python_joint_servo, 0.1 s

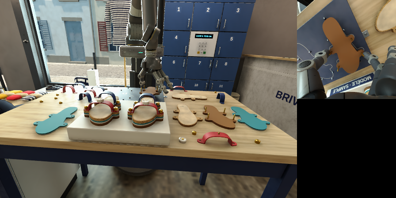R joints -36 31 1 130 1 25 -50, 361 245 63, -7 2 -100, 28 96 0, 103, tips 0 -64 176, 30 121 160, 0 62 178, -30 120 162. Torso joints 853. Base. Camera 1090 498 284, -88 -32 -36, -35 93 3
arm.servo_j([-0.634, 0.547, 0.011, 2.265, 0.021, 0.433, -0.870])
arm.gripper.move(0.103)
arm.move_thumb(0.000, -0.064, 0.176)
arm.move_index(0.030, 0.121, 0.160)
arm.move_middle(0.000, 0.062, 0.178)
arm.move_ring(-0.030, 0.120, 0.162)
torso.move(0.853)
base.move(0.000, 0.000, 0.000)

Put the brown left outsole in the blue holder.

arm.servo_j([-0.589, 0.575, 0.041, 2.257, 0.038, 0.425, -0.903])
arm.gripper.move(0.100)
arm.move_thumb(0.000, -0.063, 0.176)
arm.move_middle(0.000, 0.060, 0.178)
arm.move_ring(-0.030, 0.123, 0.159)
